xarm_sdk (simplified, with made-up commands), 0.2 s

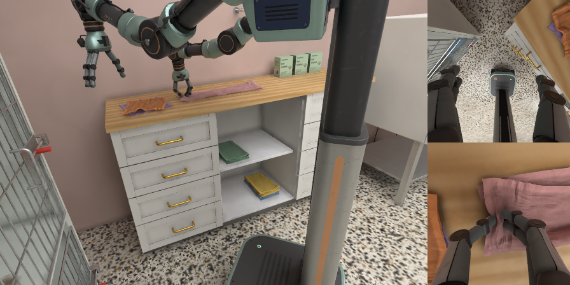R 648 -409 902, 7 -21 -98, -75 -65 9, 9, tips 0 -13 146, 12 12 147, -12 15 147. L 639 92 1100, 0 0 -100, 0 -100 0, 126, tips 0 75 145, 12 -74 147, -12 -74 147. Camera -54 730 1249, 39 -81 -44, -91 -40 -7
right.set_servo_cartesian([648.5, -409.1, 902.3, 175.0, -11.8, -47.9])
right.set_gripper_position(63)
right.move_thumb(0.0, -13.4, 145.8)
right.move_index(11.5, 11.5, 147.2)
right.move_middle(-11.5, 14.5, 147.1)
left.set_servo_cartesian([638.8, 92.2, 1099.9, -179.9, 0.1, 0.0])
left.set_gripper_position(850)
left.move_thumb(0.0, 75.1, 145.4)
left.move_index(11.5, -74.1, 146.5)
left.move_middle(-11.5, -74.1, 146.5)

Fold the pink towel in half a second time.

right.set_servo_cartesian([646.2, -410.5, 899.6, 175.0, -11.6, -47.9])
right.set_gripper_position(0)
right.move_thumb(0.0, -7.3, 145.4)
right.move_index(11.5, 5.1, 146.8)
right.move_middle(-11.5, 8.6, 146.6)
left.set_servo_cartesian([639.4, 92.0, 1099.7, -180.0, 0.1, 0.0])
